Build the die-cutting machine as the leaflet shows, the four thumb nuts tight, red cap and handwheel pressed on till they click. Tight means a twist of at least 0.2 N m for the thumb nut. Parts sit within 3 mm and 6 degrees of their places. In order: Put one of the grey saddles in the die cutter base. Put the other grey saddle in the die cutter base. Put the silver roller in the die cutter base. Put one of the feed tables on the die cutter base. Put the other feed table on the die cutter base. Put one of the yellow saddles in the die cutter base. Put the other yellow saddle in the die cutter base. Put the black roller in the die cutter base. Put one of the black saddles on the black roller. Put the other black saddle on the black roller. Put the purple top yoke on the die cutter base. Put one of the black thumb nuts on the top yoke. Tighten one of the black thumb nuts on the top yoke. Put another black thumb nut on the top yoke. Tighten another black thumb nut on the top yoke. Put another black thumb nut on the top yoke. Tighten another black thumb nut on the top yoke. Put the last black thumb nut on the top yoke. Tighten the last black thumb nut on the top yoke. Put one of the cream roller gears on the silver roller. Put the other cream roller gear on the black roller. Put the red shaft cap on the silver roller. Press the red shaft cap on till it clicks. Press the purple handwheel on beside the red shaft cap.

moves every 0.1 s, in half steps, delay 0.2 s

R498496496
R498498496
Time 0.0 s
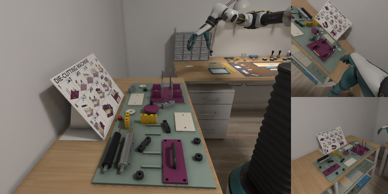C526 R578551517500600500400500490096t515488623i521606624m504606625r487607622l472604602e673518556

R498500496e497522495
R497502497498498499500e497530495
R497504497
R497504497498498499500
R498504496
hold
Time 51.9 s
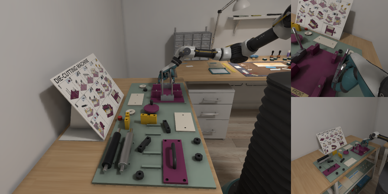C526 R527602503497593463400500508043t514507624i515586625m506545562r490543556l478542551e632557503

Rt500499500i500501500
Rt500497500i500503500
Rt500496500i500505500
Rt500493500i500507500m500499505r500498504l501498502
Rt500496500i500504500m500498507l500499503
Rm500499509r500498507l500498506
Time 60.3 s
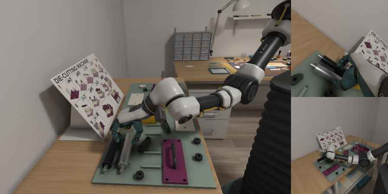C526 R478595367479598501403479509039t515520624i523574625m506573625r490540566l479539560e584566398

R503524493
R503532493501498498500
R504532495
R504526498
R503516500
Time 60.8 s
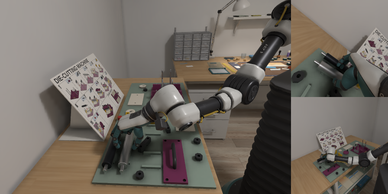C526 R478602366480598502402480508039t515520624i523574625m506573625r490540566l479539560e584566398

R503506500
hold
hold
hold
Rm500501500
Rm500501501
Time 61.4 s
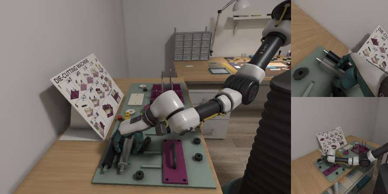C526 R478605366480598502402479508039t515520624i523574625m506574626r490540566l479539560e585566398

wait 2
Rt500504500i500496500m500495500
hold
Ri500496500m500494499
Rt500503500i500496500m500499499
Rt500503501
Ri500501500
Rt500505499i500497499m500497499
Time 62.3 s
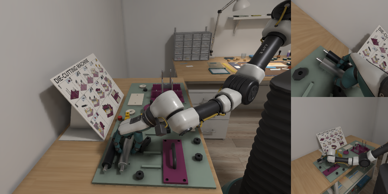C526 R478605366480598502402480508030t515524624i524569625m506570625r490540566l479539560e585566398

Rt501520494i499489498m499490497r500500497l500500498
Rt503533487i498482495m499483494
Rt504536484i497480493m499481492r500500497l500500497
Rt504537484i497478493m499480492r500500497
Rr500500497l501500498
Rr500500497l501501498
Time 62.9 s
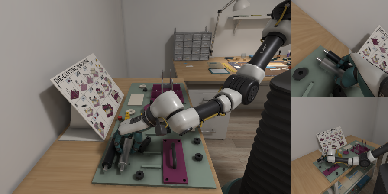C526 R478605366480598502402480508025t515528624i523568625m506568625r490540562l479539557e585566398

Rt505537483r500500497l501501498
R503490500l500500498
R503482500r500501497l500500498
R502464501
R502440504
R505426517500498503500r499501499l500501499
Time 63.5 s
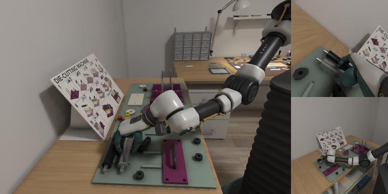C526 R478605366480598502402480508025t515527624i523568625m505568625r491541558l479540553e585566398

R506422533
R508432550500496500500
R508448560t503537483r500501499l500501499
R507466555501496498500
R506476538
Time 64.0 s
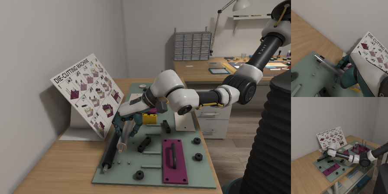C526 R479589374479598501402479506025t516527624i523568625m505567625r490542557l478541552e584569404

R505482519
R505488507
hold
hold
B496501497
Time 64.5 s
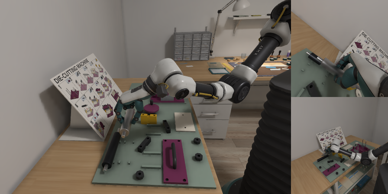C526 R479585381480598501402480504025t515527624i523568625m505567625r490542556l478542551e583570409

B485504489
B470509478
B457513469
B450515463
B449515463
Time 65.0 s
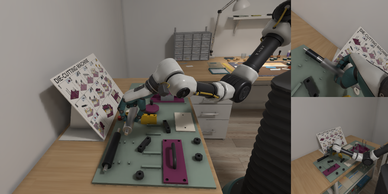C526 R486586392480598503402480508025t515527624i523568625m505568625r490542556l478542551e596571417

B456513467
B468510476
B484505487
hold
hold
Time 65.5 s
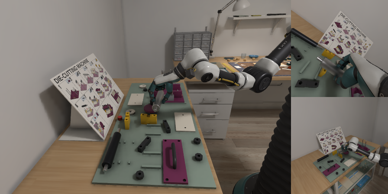C526 R512584419480598504404479520025t515527624i523568625m505567625r490542556l478542551e617570430

Rt502537483r500501500
hold
hold
hold
hold
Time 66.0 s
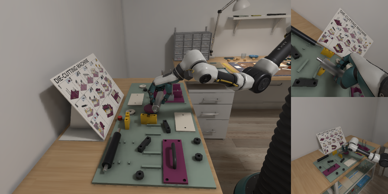C526 R510585419480598505404480520025t514527624i523567625m505568625r490543556l478542551e617570430

hold
hold
hold
R506478499
R504464501
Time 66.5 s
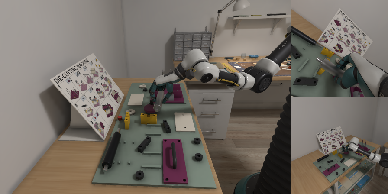C526 R510585419480598505404480520025t514527624i523567625m505568625r490543556l478542551e617570430

R505440507
R507420513
R510404526500498500500
R514402540500496500500
R516400551500494500500
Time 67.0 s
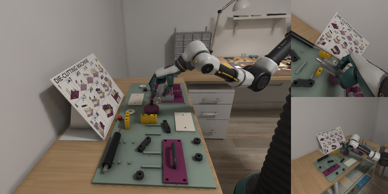C526 R511573422480598504404480520025t514527624i523567625m505568625r490543556l478542551e613566431

R519404556
R520410562502496501500
R523428567501494498500
R526448580501492498500
R527468591500492500500
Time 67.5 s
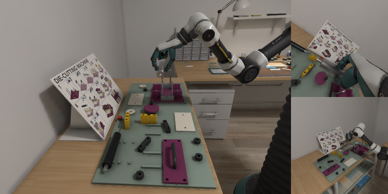C526 R515550436480598504403479515025t513527624i523567625m505568625r490543556l478542551e607560445

R528492597500492500500t505538483
R527508594500494500500
R526532580500494500500
R521552566500494500500
R519572553500496500500
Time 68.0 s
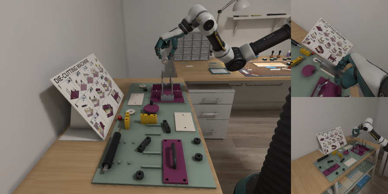C526 R521548460480598503402480509025t513527624i523567625m505568625r490543556l478542551e616555483

R516582547500496500500
R515586545500496500500
R515584545502496501500
R513578538
R510568529500498500500
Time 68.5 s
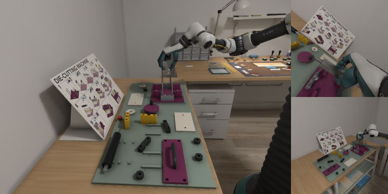C526 R525570474480598502402480504025t514527624i523567625m505568625r490543556l478542551e632543507

R507556516
R505546507
R503536500
R501528498
R503516500
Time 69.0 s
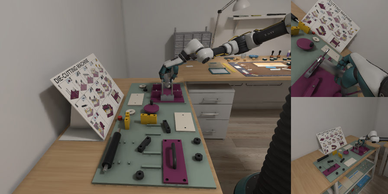C526 R526588480480598501402480503025t514527624i523567625m505568625r490543556l478542551e637550505

R504508498
hold
R504496498
hold
hold
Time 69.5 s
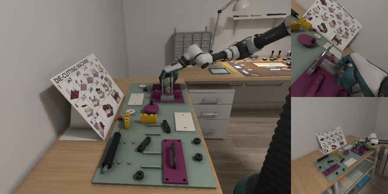C526 R526593480480598501402480503025t514527624i523567625m505568625r490543556l478542551e637553503

R501492498t506538483
hold
hold
hold
hold
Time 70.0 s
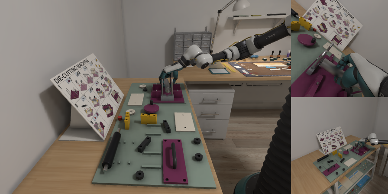C526 R526593480480598501402480503025t514527624i523567625m505567625r490543556l478542551e637553503

hold
hold
R504490498
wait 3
R501500498503502503500
R501508498503506503500
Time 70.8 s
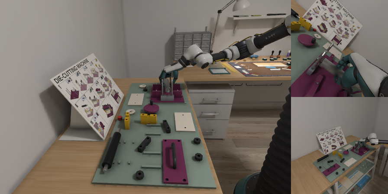C526 R526593480480598501402480503025t515527624i523567625m505567625r490543556l478542551e637553503

R501512496504508501500
R501510496504506501500
R503508497
R503506500
R503502500
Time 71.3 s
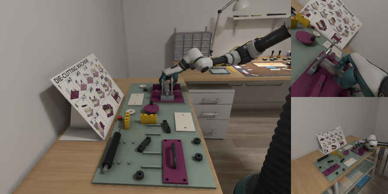C526 R526597480479598505402479507025t515527624i523567625m505567625r490543556l478542551e638560498

R503498497
hold
hold
R503494500
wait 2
R504496498t503528490i499485495m500487495
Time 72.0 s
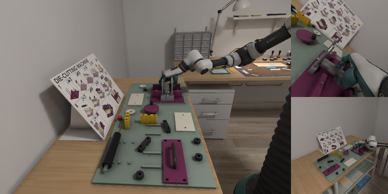C526 R526599480479598505403479507025t515527624i523567625m505567625r490543556l478542551e638561497

Rt501508498i500496499m500496499
Rt500499500i500501500m500501500
Rt500497500i499503500m500503500
Rt500494500i499505500m500505500
Rt500492500i500507500m500507500r500499502l500500503
Rt500495500i501504500m501504500r500498506l501498505
Ri501501500m501501500r500499504l501497504
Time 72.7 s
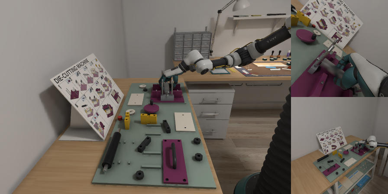C526 R526599480479598505403479507035t515522624i522572626m505572626r490543556l478542551e638561497

R500496500t501501500r500497504l500498504
R501492498r500498503l500499504
R501486498r500499503l500500503
R501478498r500500502
R501470498r500500502
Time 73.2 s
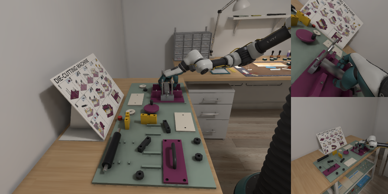C526 R526598480479598505403479507041t515519624i523575626m506575626r490539563l478539558e638560498

R501466498r500501502
R503466500
R504472498
R503482497
R501492498
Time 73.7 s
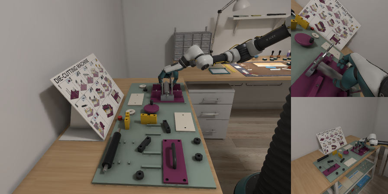C526 R526591480479598505403479507040t515519624i523575626m506575626r490540566l478539559e637555502

hold
hold
hold
hold
R501484498t500493500i500507500m500507500
R503468497t500487500i500513500m500513500
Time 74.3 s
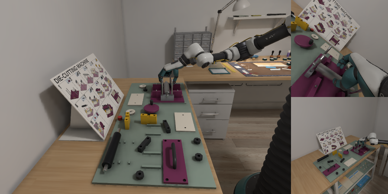C526 R526590480479598505403479507040t515519624i523575626m506575626r490540566l478539559e637555502

R504446495
R503430490
R505430471498500499500
R507444449498500496500
R510466423498502493500
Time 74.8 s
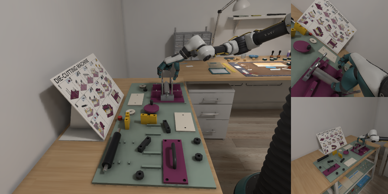C526 R526577477479598505403479507066t515506624i523587626m506587626r490540566l478539559e634546506

R514484403499502492500
R514498393498500490500
R515506392498500490500
R516518397499500492500
R516532403499500492500
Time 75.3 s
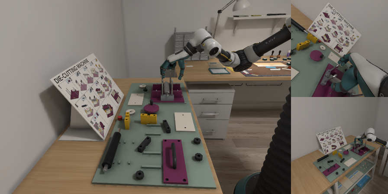C526 R530574454487599503401486509066t515506624i523588626m506588626r490540566l478539559e626568478

R514542409499502492500
R514550409499502492500
R514554409499500492500
R516554410498500493500
R514550416498500493500
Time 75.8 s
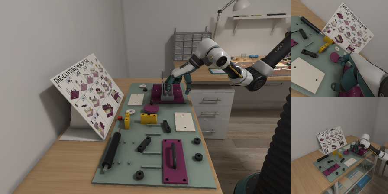C526 R534586429495600502401494509066t515506624i523588626m506588626r490540566l478539559e627579445

R512542428498500493500
R510530446
R508518468498502499500
R505506484
hold
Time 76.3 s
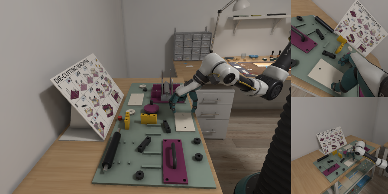C526 R536596412499600500401499510066t515506624i523588626m506588626r490540566l478539559e632580429

hold
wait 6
R502498501
hold
hold
hold
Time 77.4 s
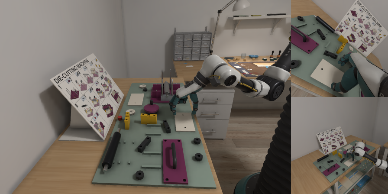C526 R536597412499600500401499510066t515506624i523588626m506588626r490540566l478539559e632580428

R503504500
R503512500
R504524501
R503532500
R503532500
R503526500
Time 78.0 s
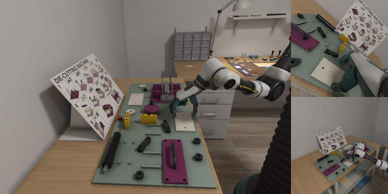C526 R537602412500600500401500510066t515506624i523588626m506588626r490540566l478539559e634581429

R503516500
R501506498
hold
Ri501500500
hold
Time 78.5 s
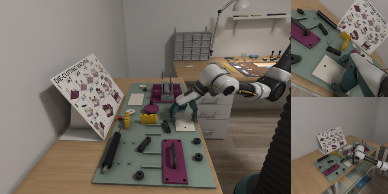C526 R536606412499600500401499510067t515506624i524588626m506588626r490540566l478539559e635582430

R504502498
Ri500499500
Rt500501501
Rm500499499
Rt500501500
hold
Rt501507500i499497500m500497500r500500499
Rr500500497l501500498
Rt501508500i500496500m500496500
Rt501508500i500495500m500495500r500500497l500500498
R503504500t501509500i500495500m500495500l500501498
R503502500t501510500i500495500m500494500r500501498
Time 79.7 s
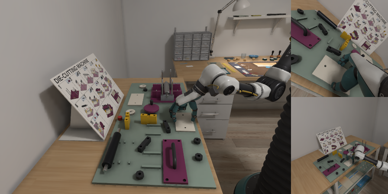C526 R537606412499600500401499510060t515509624i524584625m506585625r490540563l479539557e635582430

R502494501t501511500i500495500r500501498l500501498
R500480503t501512499m500493499
R494454513t500513499i500495500r499501498l500500498
R486428524500498500500t501515499m500492499
R480414538
R474406546t501517498i499493499m499490498r500501498l500501499
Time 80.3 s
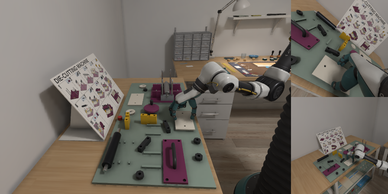C526 R535600414499600500401499510059t515510625i524583626m507585625r490542560l478540554e631580432

R471404549
R470404550t501519498i499492499m499489498l500501499
R470406553t502521497m500489498r500500499
R471414559
R473432568
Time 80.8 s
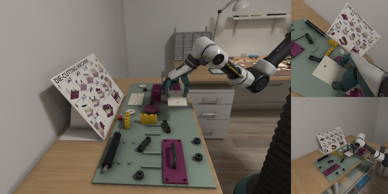C526 R527577426500600500400500509059t514510625i523582625m506585625r490543558l478542552e616570442

R473448578i499491499r500501498l500500499
R475470592
R477486602
R479496606500498503500
R479496606
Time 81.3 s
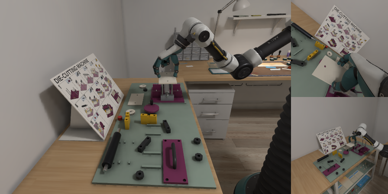C526 R519564447500600500400500509059t514510624i524583625m507585625r490543556l478542551e609559461

R477496605
R478498601
R482510586
R486524568
R493540541500500500500
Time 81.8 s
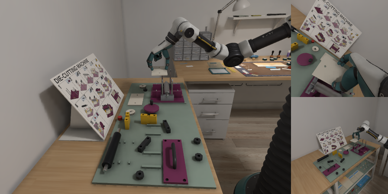C526 R513565475499600500400499508059t514510624i524583625m507585625r490543556l478542551e610550479

R499548520
R502548507
R503544500
R503542497
R504540498
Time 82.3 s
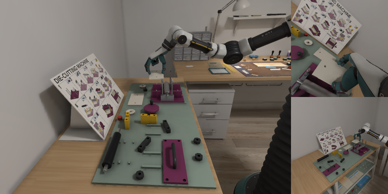C526 R511577483500600499400500508059t514510624i524583625m507585625r490543556l478542551e613552481

R503536500
R503530500
R504522498
R504512498
R503504500
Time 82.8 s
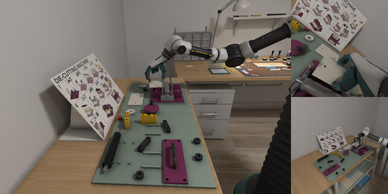C526 R511587483499600500400499508059t514510624i524583625m507585625r490543556l478542551e614556480

hold
hold
R503494497
hold
hold
